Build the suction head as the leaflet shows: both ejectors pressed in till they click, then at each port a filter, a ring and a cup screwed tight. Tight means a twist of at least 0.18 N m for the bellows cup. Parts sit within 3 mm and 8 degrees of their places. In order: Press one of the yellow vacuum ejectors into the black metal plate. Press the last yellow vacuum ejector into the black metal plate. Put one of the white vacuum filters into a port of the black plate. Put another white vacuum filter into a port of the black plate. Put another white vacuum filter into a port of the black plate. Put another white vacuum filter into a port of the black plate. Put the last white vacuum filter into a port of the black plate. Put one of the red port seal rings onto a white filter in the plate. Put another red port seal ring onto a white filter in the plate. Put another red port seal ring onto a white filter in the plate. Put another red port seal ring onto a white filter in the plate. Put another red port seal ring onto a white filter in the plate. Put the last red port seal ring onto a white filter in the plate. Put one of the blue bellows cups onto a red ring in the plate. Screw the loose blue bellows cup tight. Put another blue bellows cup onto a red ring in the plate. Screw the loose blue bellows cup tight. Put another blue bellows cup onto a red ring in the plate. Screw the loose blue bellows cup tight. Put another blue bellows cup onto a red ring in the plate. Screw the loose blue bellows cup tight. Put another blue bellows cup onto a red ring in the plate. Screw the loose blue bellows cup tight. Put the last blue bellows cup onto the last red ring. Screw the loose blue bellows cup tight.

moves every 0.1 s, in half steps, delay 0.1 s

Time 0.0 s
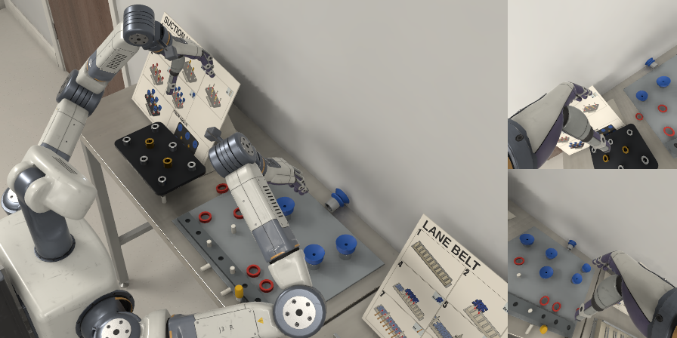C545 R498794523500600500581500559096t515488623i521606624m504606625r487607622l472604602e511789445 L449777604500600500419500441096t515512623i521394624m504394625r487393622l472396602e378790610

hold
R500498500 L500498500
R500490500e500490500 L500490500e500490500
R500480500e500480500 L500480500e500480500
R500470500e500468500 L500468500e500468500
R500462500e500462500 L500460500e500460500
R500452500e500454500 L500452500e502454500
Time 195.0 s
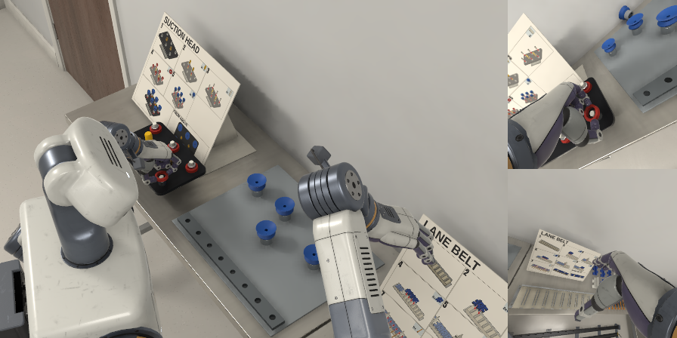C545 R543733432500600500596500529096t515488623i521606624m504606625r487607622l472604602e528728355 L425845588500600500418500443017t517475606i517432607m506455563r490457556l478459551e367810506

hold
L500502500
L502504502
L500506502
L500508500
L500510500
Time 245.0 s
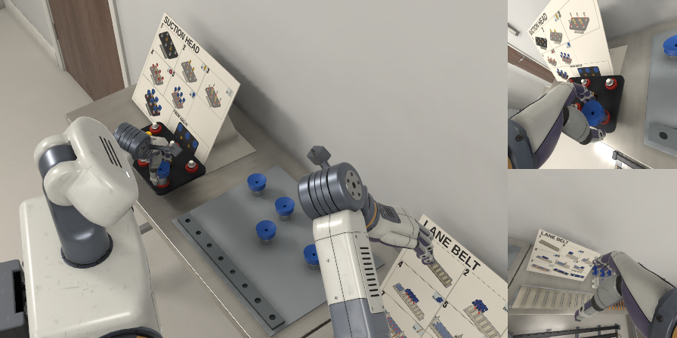C545 R543733433500600500596500529096t515488623i521606624m504606625r487607622l472604602e528728355 L425838588499600499479499402059t515490624i524416625m506417625r491461563l479461559e376818501

hold
L500484500r500500502
L502460500t500501500m500499500r500499501
L518442501500504500500
L542436502500508500500r499499501
L570452504500514500500
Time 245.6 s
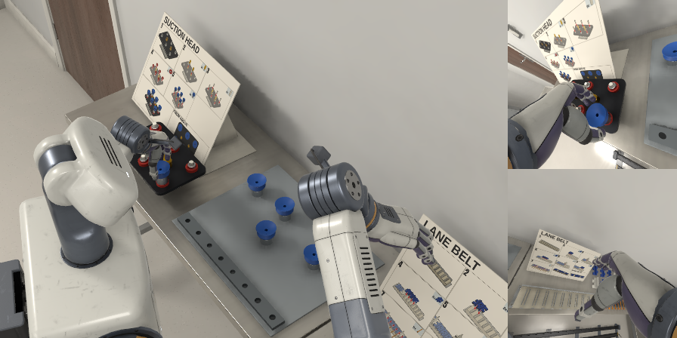C545 R543733433500600500596500529096t515488623i521606624m504606625r487607622l472604602e528728355 L427829588499600500477499403060t515491624i524416625m506416625r491460565l479461560e377816507

L594480505500516500500
L606506505500518500500
L608516504500518500500
L606520505500518498500
L604524505500516498500
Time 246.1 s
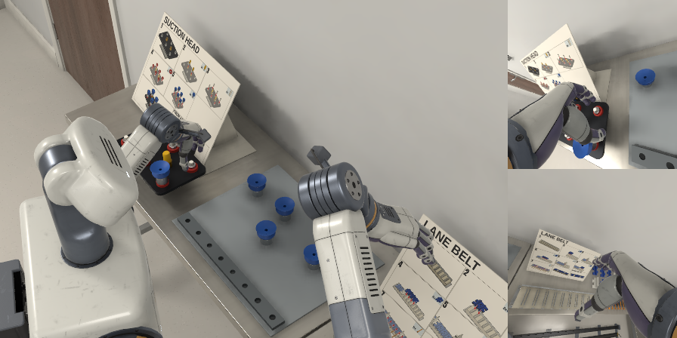C545 R543733433500600500596500529096t515488623i521606624m504606625r487607622l472604602e528728355 L452827589499600500463499407060t515491624i524416625m506416625r490460566l479461560e389816520

L604528505500516498500
L604532505502518500500
L600538505502518498500
L594546503500518498500
L574550504500514498500
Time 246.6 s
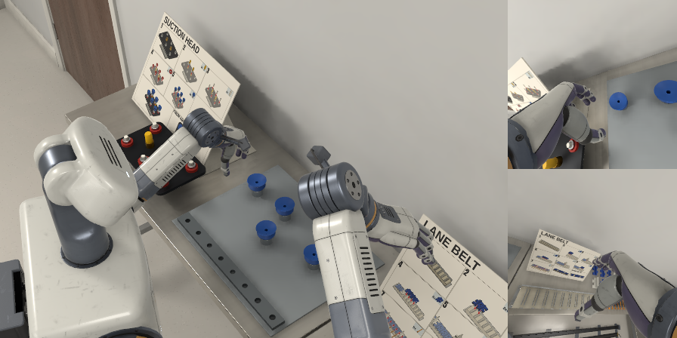C545 R543733433500600500596500529096t515488623i521606624m504606625r487607622l472604602e528728355 L479835591500600500450500414060t515491624i524416625m506416625r490460566l479461560e404817527

L548548502502510498500
L524536501502506498500
L506518500
L500504500
hold
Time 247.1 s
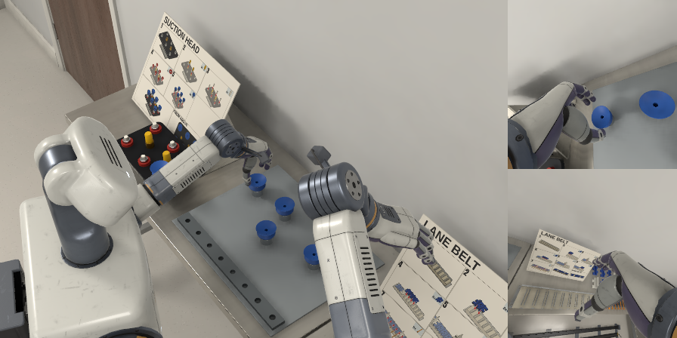C545 R543733433500600500596500529096t515488623i521606624m504606625r487607622l472604602e528728355 L488844591500600500444500417060t515491624i524416625m506416625r490460566l479461560e407817526

hold
L500514500
L500528498
L500536498
L500534500498498500500t500493500i500506500m500506500
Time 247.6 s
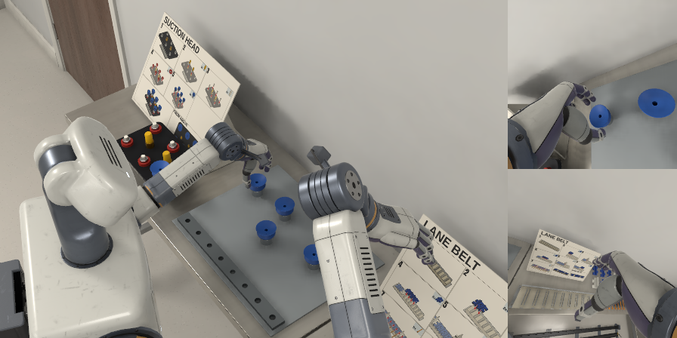C545 R543733433500600500596500529096t515488623i521606624m504606625r487607622l472604602e528728355 L488847591500600500444500417060t515491624i524416625m506416625r490460566l479461560e407818525

L500534500t500487500i500512500m500512500
L500528500500500500500
L500518500t500497500i500501500m500501500
Lt500493499i500502499m500501499r500500498l500500498
Lt501486498i499505499m500504499r500500497l501500497
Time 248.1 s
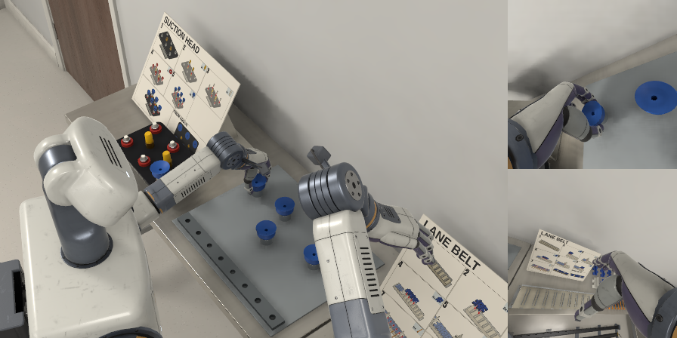C545 R543733432500600500596500529096t515488623i521606624m504606625r487607622l472604602e528728355 L488854591500600500444500417043t515482624i524424626m506424625r490460566l479461560e407819523

Lt501484497i499508498m500506498
Lt501484497i499510499m500508499r500500497l501499497
Lm500509498r500500497
Lt501484497l501500498
L500496500r500499497l500500498
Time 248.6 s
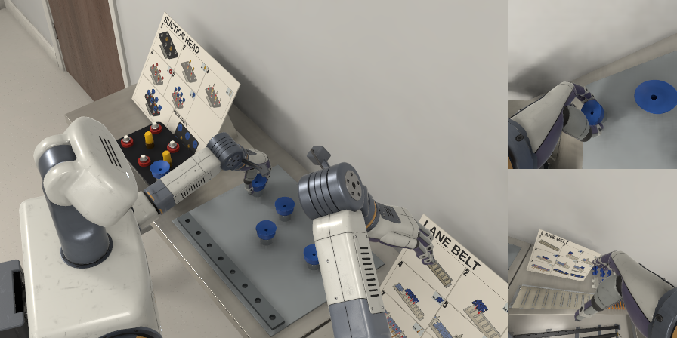C545 R543733433500600500596500529096t515488623i521606624m504606625r487607622l472604602e528728355 L488854591500600500444500417040t515480624i524425625m506425625r490460562l479460556e407819523

L500474500i499509498l500500498
L500444500
L500414500r500499497l500499498
L498396502500498500500
L490388509500488500500
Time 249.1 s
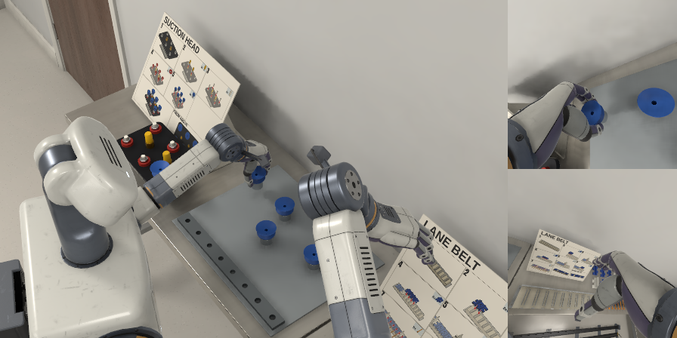C545 R543733433500600500596500529096t515488623i521606624m504606625r487607622l472604602e528728355 L487841591500600500445500417039t515480624i524426625m506426625r490459558l478460553e408817528

L479394515500478502500m500507498r500499499l500499499
L454410532500470502500
L432430548498466500500e494478530
L417454558498464500500
L409466563500464500500
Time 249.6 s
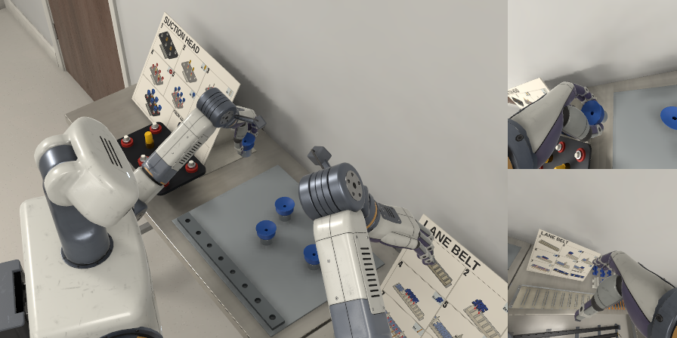C545 R543733432500600500596500529096t515488623i521606624m504606625r487607622l472604602e528728355 L479820597500600500462500408039t515480624i524426625m506426625r490458556l478458551e410813534

L405482565500464502500
L407488565500464502500
L405492567500464502500
L407494565500466500500
L405496565500466500500
